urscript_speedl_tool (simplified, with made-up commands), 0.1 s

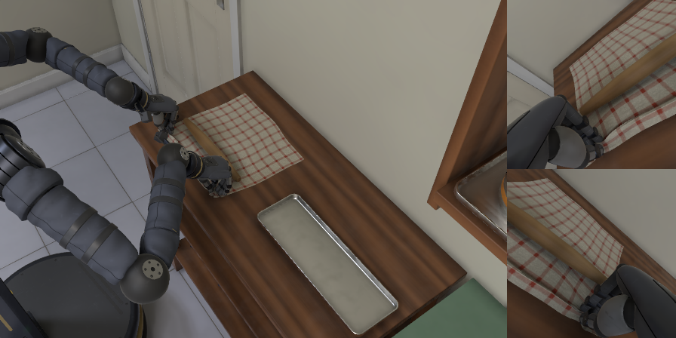R -124 1139 905, 1 100 1, 82 -1 58, 0, tips 14 34 126, 21 47 125, 3 48 126, -13 48 122, -28 50 110. L -265 1139 1114, 1 100 1, -82 1 -58, 0, tips 15 -33 126, 21 -47 125, 4 -48 126, -12 -48 122, -28 -51 109. Base. Camera 1955, -2 76 64, 100 2 0

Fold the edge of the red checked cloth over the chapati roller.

right: speedl(in_tool([0.000, 0.000, 0.000, 0.00, 0.00, 0.00]), a=5)
right: rq_move(255)
right: set_thumb([0.008, 0.113, -0.047])
right: set_index([0.000, -0.061, -0.021])
right: set_middle([0.008, -0.032, -0.024])
right: set_ring([0.000, 0.000, 0.000])
right: set_little([0.000, 0.000, 0.000])
left: speedl(in_tool([0.009, -0.008, -0.002, 0.00, 0.00, 0.00]), a=5)
left: rq_move(254)
left: set_thumb([-0.001, -0.021, 0.003])
left: set_index([0.000, 0.000, 0.000])
left: set_middle([0.000, 0.000, 0.000])
left: set_ring([0.000, 0.000, 0.000])
left: set_little([0.000, 0.000, 0.000])
set_base([0.000, 0.000, 0.00])
